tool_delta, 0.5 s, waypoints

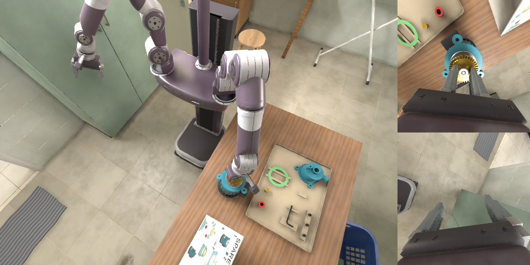R -558 651 639, -41 90 -13, -90 -42 -11, 94. L 135 780 176, 0 100 -2, -96 -1 -27, 29. Base. Camera 1004, -3 89 45, 100 3 0

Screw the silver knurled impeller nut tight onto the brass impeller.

R500500500500500500500 L500499500500500429500 B500500500
